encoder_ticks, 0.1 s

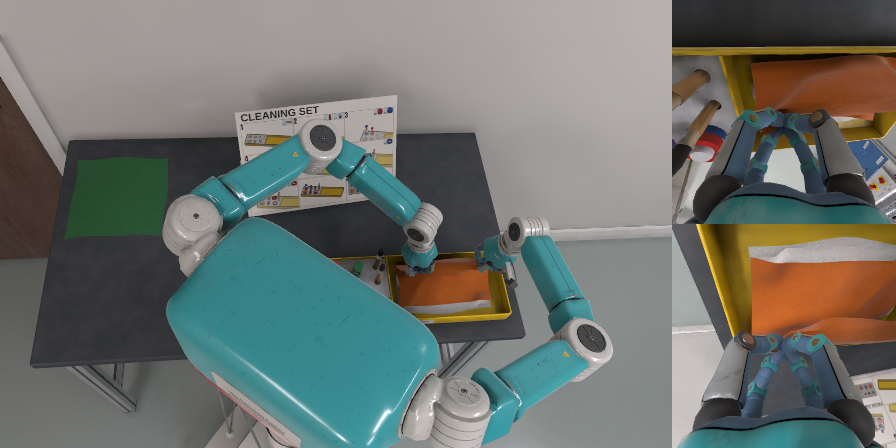R joints 64 43 -69 77 85 -74 -42, 520 -201 896, -2 18 -98, 8 98 18, 3, tips 0 -10 121, 5 0 118, 0 6 119, -5 0 118. L joints 87 11 -95 80 -93 59 82, 406 -71 897, 4 -14 -99, 100 -8 5, 0, tips 0 5 119, 6 0 119, 0 -7 121, -5 0 119. Torso joints 521. Base. Camera -249 -158 2167, 44 22 -87, 57 -82 8
2771,2536,1262,2925,3014,1210,1571,3,0,-10,121,5,0,118,0,6,119,-5,0,118,3036,2175,969,2954,986,2725,2977,0,0,5,119,6,0,119,0,-7,121,-5,0,119,521,0,0,2048

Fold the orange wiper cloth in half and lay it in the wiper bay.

2760,2547,1255,2943,3007,1207,1579,0,0,6,110,-13,0,104,0,-15,104,14,0,103,3024,2158,967,2946,982,2716,2985,0,0,-7,110,-16,0,102,0,17,101,16,0,102,521,0,0,2048
